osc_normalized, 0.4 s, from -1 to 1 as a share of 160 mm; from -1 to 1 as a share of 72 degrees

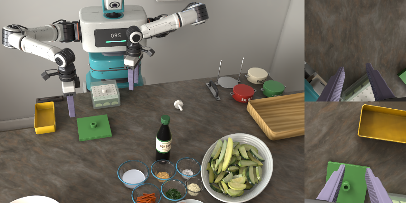R 478 -228 108, 0 -1 -100, -100 -7 0, 47. L 332 61 116, 0 -1 -100, 88 -48 0, 50. Base. Camera 1623 -128 1022, -77 17 -61, 19 98 3

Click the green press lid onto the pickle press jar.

[0.058, 0.422, -0.280, 0.000, 0.000, 0.000, 0.26, 0.216, 0.639, 0.088, -0.005, -0.002, -0.374, 0.23, 0.000, 0.000, 0.000]
